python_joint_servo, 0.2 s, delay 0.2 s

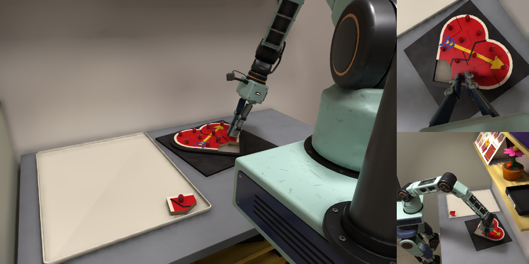R joints 32 58 8 83 18 45 -118, 563 -166 831, 9 33 -94, 97 -24 1, 12. Torso joints 409. Base. Camera -178 370 1227, 80 -43 -41, -47 -88 2
arm.servo_j([0.561, 1.021, 0.136, 1.446, 0.320, 0.786, -2.054])
arm.gripper.move(0.012)
torso.move(0.409)
base.move(0.000, 0.000, 0.000)

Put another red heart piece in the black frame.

arm.servo_j([0.562, 1.034, 0.135, 1.437, 0.318, 0.785, -2.054])
arm.gripper.move(0.006)
